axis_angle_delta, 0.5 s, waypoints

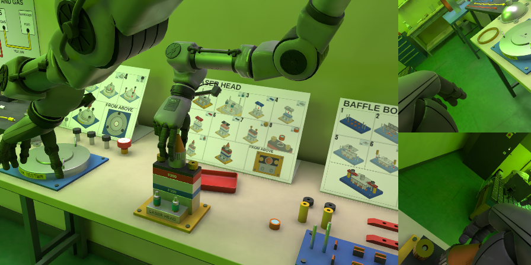R 443 -324 177, 0 -1 -100, 0 100 -1, 53, tips 16 13 124, 24 81 125, 5 80 125, -12 42 58, -28 39 53. L 630 -54 204, 0 0 -100, -100 0 0, 96, tips 15 12 123, 26 -105 124, 5 -106 125, -16 -106 122, -40 -102 103. Base. Camera 33 433 578, 39 -84 -38, -90 -43 4

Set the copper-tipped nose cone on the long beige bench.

right position: -0.2 0.0 0.0; rotation: 0.00 -0.01 -1.00 62.3; gripper: 5.7; thumb: -0.1 -0.1 0.0; index: 0.1 0.2 0.0; middle: 0.0 0.2 0.0; ring: 0.0 -0.2 0.7; little: 0.0 -0.2 0.7
left position: 0.0 0.0 0.0
base: 0.0 0.0 0.0
